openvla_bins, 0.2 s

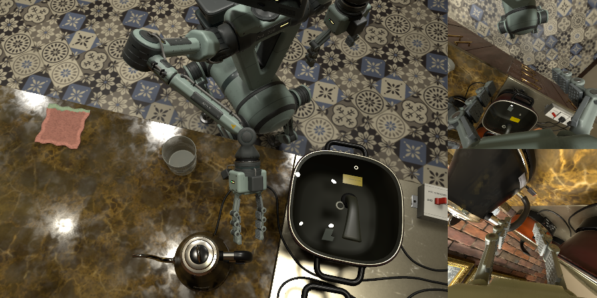R 62 214 861, 2 100 8, 89 -5 46, 52. L 275 -248 893, 0 40 92, 86 -47 21, 116. Camera 1895, 0 -40 -92

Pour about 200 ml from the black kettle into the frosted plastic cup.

128 128 128 128 128 128 114 128 128 128 128 128 128 255
